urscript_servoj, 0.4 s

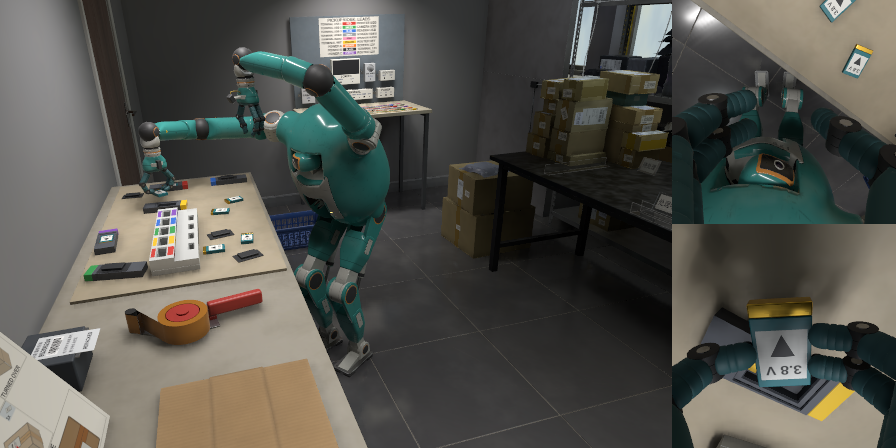R joints 82 77 -43 83 -94 99 27, 557 -400 62, 1 0 -100, -100 5 -1, 32, tips 0 -26 130, 12 23 131, -12 23 131. L joints 152 41 -78 90 -50 98 -4, 370 -41 308, 0 0 -100, 0 -100 0, 38, tips 0 28 145, 12 -27 146, -12 -27 146. Torso joints 398. Base. Camera 1426 1285 637, -69 -62 -38, -66 75 -3
servoj([1.4361, 1.3453, -0.7572, 1.4484, -1.6333, 1.7358, 0.4767]) # right
rq_move(190) # right
set_thumb([0.000, -0.026, 0.130]) # right
set_index([0.012, 0.023, 0.131]) # right
set_middle([-0.012, 0.023, 0.131]) # right
servoj([2.6541, 0.7127, -1.3693, 1.5704, -0.8800, 1.7100, -0.0716]) # left
rq_move(178) # left
set_thumb([0.000, 0.028, 0.145]) # left
set_index([0.012, -0.027, 0.146]) # left
set_middle([-0.012, -0.027, 0.146]) # left
set_torso([0.398])
set_base([0.000, 0.000, 0.0000])

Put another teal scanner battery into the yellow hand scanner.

servoj([1.4831, 1.2671, -0.7885, 1.4861, -1.6467, 1.7438, -0.2212]) # right
rq_move(219) # right
set_thumb([0.000, -0.021, 0.127]) # right
set_index([0.012, 0.018, 0.129]) # right
set_middle([-0.012, 0.018, 0.129]) # right
set_base([0.000, 0.000, -0.0001])
